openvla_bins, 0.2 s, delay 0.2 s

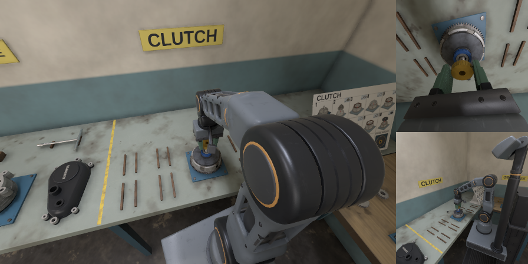R 34 40 622, 0 68 73, -97 18 -16, 43. Base. Head -23 46. Camera 611, 0 -70 -72

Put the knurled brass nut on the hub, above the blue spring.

128 128 128 128 128 128 90 128 128 128 128 128
